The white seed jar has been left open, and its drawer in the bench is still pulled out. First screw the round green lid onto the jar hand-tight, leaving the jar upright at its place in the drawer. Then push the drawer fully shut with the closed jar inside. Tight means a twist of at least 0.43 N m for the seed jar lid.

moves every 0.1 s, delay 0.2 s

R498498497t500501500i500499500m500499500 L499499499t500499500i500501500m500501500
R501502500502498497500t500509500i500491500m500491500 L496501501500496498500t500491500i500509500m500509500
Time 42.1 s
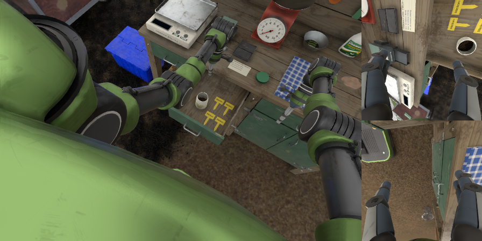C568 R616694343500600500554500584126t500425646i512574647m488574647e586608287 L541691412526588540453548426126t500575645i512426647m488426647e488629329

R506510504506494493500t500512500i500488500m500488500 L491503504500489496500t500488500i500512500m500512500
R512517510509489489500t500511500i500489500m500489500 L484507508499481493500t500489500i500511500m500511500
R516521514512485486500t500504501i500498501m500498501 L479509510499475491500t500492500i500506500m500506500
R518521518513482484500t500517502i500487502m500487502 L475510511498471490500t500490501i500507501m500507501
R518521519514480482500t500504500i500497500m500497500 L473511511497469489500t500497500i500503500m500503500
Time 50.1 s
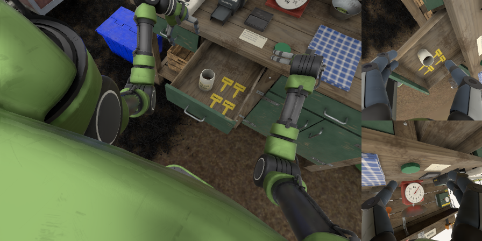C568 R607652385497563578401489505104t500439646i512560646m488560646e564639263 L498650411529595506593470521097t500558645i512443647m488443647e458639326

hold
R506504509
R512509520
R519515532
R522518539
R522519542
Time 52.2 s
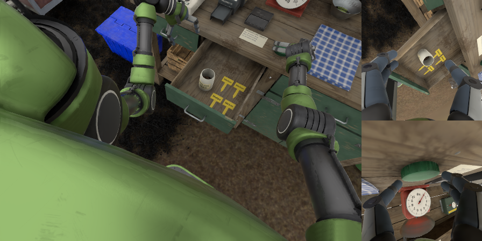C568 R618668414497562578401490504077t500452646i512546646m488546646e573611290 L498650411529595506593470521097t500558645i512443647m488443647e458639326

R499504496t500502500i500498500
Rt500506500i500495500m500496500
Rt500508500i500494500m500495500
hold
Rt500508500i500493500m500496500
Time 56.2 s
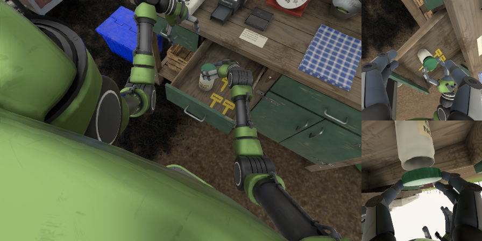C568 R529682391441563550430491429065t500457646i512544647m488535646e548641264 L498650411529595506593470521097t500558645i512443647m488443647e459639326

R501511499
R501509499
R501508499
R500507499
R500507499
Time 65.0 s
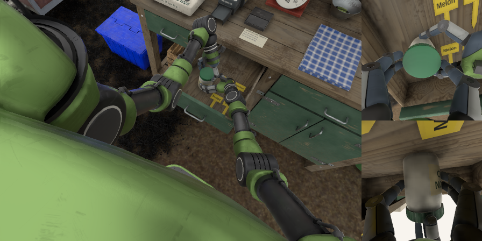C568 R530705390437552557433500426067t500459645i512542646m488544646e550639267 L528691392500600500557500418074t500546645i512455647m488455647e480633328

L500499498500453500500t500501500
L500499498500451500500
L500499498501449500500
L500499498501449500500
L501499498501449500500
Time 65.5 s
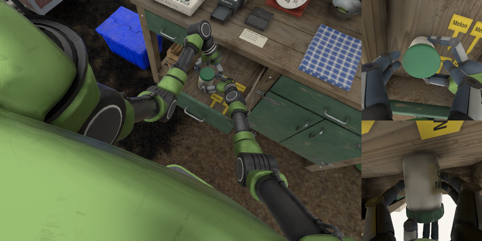C568 R530705390437552557433500426067t500459645i512542646m488544646e550639266 L527690392500600500591500458087t500554645i512449647m488449647e475640320

L501499498500449500500
L501499498500450499500
L501499498501452499500
L500499499501458500500
L501498499501466500500
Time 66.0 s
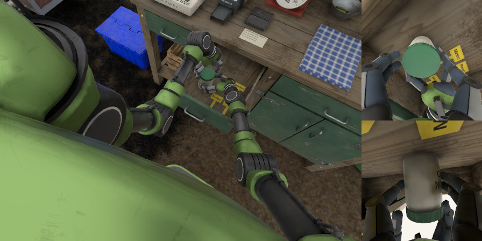C568 R530705390437552557433500426067t500459645i512542646m488544646e550639267 L527691392499600499592501539087t500553645i512449647m488449647e472646309

L501499499501478500500
hold
L500499499500496500500
hold
hold
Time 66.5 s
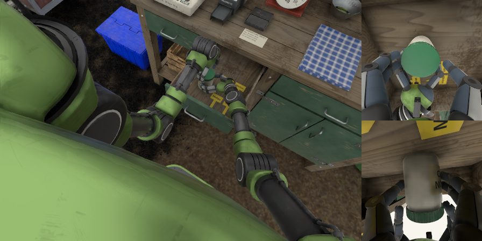C568 R530705390437552557433500426067t500459645i512542646m488544646e550639267 L528690392500600500566500575087t500553645i512449647m488449647e472647305

hold
Lt500494500i500505500m500505500
L500499498
L500499498500501500500t500494500i500505500m500505500
Lt500494500i500505500m500505500
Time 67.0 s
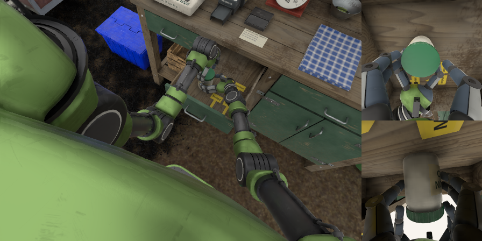C568 R530705390437552557433500426067t500459645i512542646m488544646e550639267 L528690392500600500565500576083t500551645i512451647m488450647e472647305

Lt500494500i500505500m500505500
Lt500494500i500505500m500505500
Lt500495500i500499500m500501500
L500499499500502500500t500491500i500507500m500507500
L500499499500510500500t500482498i500514499m500514499
L500499499500520500500t500475495i500522498m500521498
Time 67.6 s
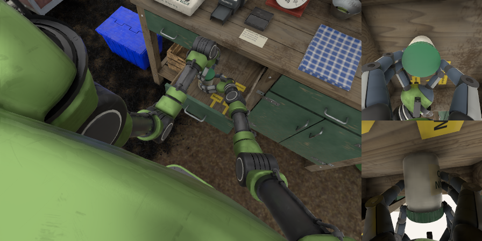C568 R530705390437552557433500426067t500459645i512542646m488544646e550639267 L528690392500600500565500576071t500544645i512456647m488456647e472647305

L500500499500532500500
L500500499500541500500t500474494i500521497m500522497
L500499499500547500500
L500499500500550499500t500475495
L500499500500551499500
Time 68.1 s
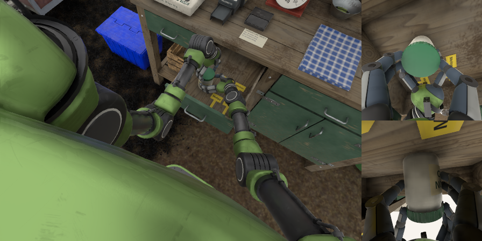C568 R530705390437552558433500426067t500459645i512542646m488545646e550639267 L528691392499600499586501551067t500541645i512457647m488457647e472646308

L500499500500552499500
L500499500500552499500
L500499500500552500500
L500499500500550500500
L500499500500548500500
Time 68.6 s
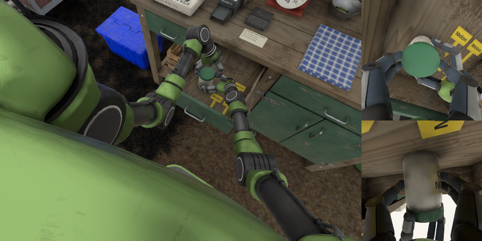C568 R530705390437552558433500426067t500459645i512542646m488544646e550639267 L528691392500600500599500486067t500541645i512457647m488457647e474642317

L500499500500543500500
L500499500500535500500
L500499499500523500500
hold
hold
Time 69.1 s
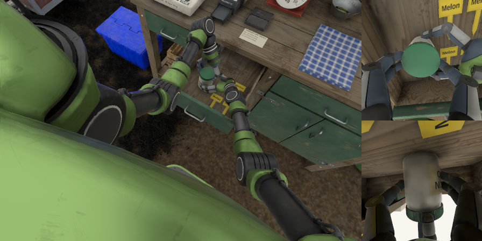C568 R530705390437552557433500426067t500459645i512542646m488544646e550639267 L527691392500600500563500423067t500541645i512457647m488457647e479634327

hold
hold
L501499500t500487498i500511499m500511499
Lt500501500i500500501m500501500
Lt500501500i500498500m500499500
L500499500500497500500t500502500i500497500m500497500
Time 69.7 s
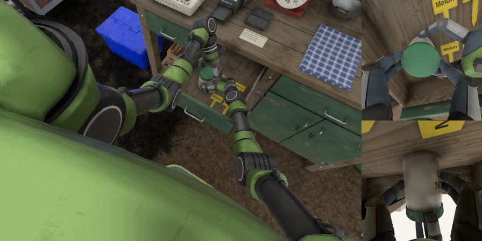C568 R530705390437552557433500426067t500459645i512542646m488544646e550639267 L527691392500600500555500417068t500541645i512457647m488456647e480633328

L500499500500489500500t500502500i500496500m500496500
L499499499500478500500t500509500i500492500m500492500
L499499499500466501500t500510500i500495500m500494500
L499499499500457501500t500509500
L500499498500451500500t500503501m500499500
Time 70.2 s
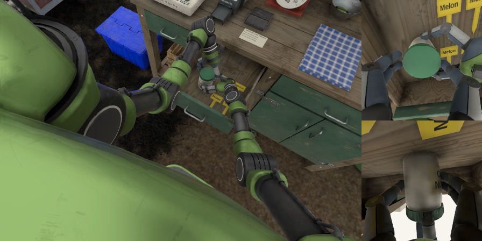C568 R530705390436552557433500426067t500459645i512542646m488544646e550639267 L528691392500600500564500423077t500547645i512452647m488452647e479634327

L501499498501449500500
L501499498501448500500t500498500
L501499498501447500500
L500499498500448499500
L500499498501450499500
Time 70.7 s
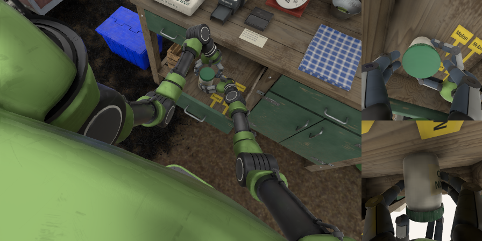C568 R530705390437552557433500426067t500459645i512542646m488544646e550639267 L527691392499600500600501490087t500553646i512449647m488448647e474642317

L500499498501456499500
L501499498501464500500
L501499498500477500500
hold
L500499499500496500500
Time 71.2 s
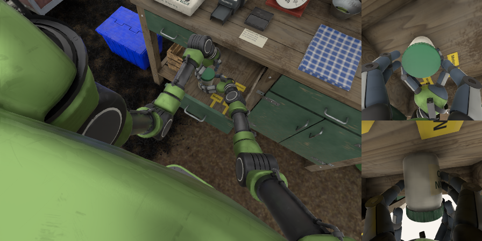C568 R530705390437552557433500426067t500459645i512542646m488544646e550639267 L527691392500600500585500553086t500552645i512449647m488448647e472646308

L500499499
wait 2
Lt500495500i500504500m500505500
hold
L500499499500501500500t500494500i500504500
Lt500495500i500504500m500505500
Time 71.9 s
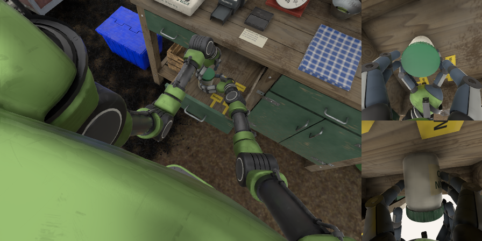C568 R530705390437552557433500426067t500459645i512542646m488544646e550639267 L528691392500600500581500558086t500552645i512449647m488448647e472647307

Lt500495500i500504500m500505500
Lt500495500i500504500m500505500
L500499499500501500500t500495500i500504500m500505500
L500499499500503500500t500499500i500500499m500501500
L500499499500511500500t500491499i500507499m500507499
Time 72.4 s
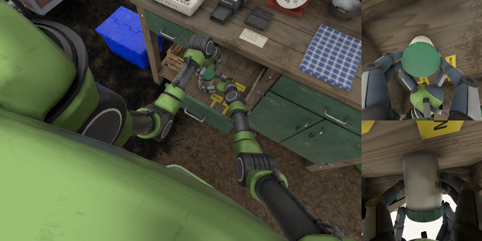C568 R530705390437552557433500426067t500459645i512542646m488544646e550639267 L528691392500600500582500558071t500544645i512455647m488456647e472647307

L500499499500520500500t500481498i500514499m500514499
L500499499500532500500t500474495i500520498m500520498
L500499499501539500500m500519498
L500499499500542499500t500474494i500521497m500521497
L500499499500541499500
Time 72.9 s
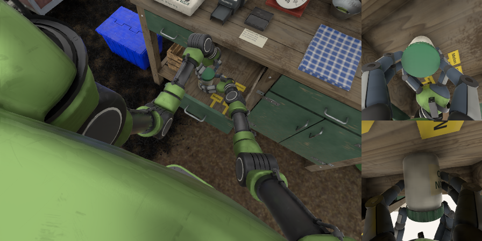C568 R530705390437552557433500426067t500459645i512542646m488544646e550639267 L528691392499600500592501540067t500542645i512457646m488457647e472646309

L500499499500539500500
L500499500500536500500
R500498498500500500500 L500499500500533500500
L500499500500530500500
L499499499500527500500
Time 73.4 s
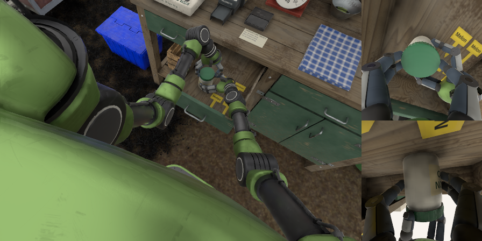C568 R530705390437552558433500426067t500459645i512542646m488544646e550639267 L528691392500600500599500488067t500541645i512457646m488457647e474642317

R499498497 L500499499500524500500
L500499499500521500500
L501498498499518500500
L501498498499512499500
Rt500522496i500480497m500477496
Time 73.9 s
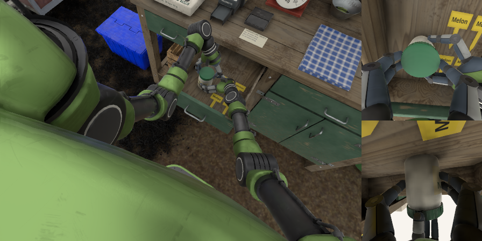C568 R530706390438552559432500427065t500461644i512541646m488544646e550639267 L527691393499600501585501448067t500541645i512456646m488457646e476638323

hold
hold
R497496497t500516498i500485499m500483498 Lt500481497i500517498m500516498
Rt500506500i500495500m500494500 Lt500494500i500506500m500506500
Rt500499500i500501500m500501500 Lt500501500i500499500m500499500
Rt500498500i500502500m500502500 L501496497500501499500t500502500i500498500m500498500
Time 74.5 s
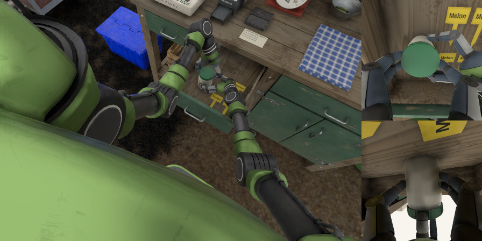C568 R531706391438552559431500427064t500461644i512541646m488545647e550639267 L527691393500600501581501441067t500541645i512456646m488457646e477637324

R497495497t500497500i500504500m500504500 L501486497502496498500t500504500i500498500m500497500
R499494496500498500500t500497500i500505500m500505500 L500474497505489497500t500505500i500497500m500497500
R504486493500496500500t500485501i500512500m500512500 L498461492510483494500t500510500i500493500m500492500
R511476488500494499500i500511500m500509500 L494454483514481492500i500494500
R520467480498493497500m500504500 L488459466518484491500i500498500m500497500
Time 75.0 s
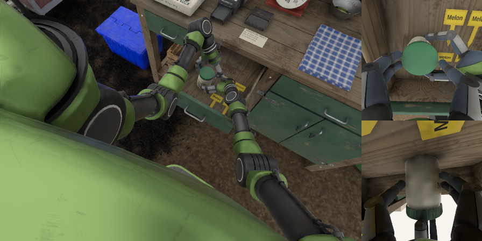C568 R530705390437552558432500426070t500458644i512543646m488547647e550639266 L527689392501600502582500442073t500544645i512453646m488454646e476638322

R526462473496493495500t500496500 L483469451520489490500t500502500i500501500
R532460468494496494500 L479482439521495490500
R535460465492498493500 L477490435521499490500m500501500
R536462463490502492500 L476496434521501491500
R537463463490505492500 L476498435521502491500
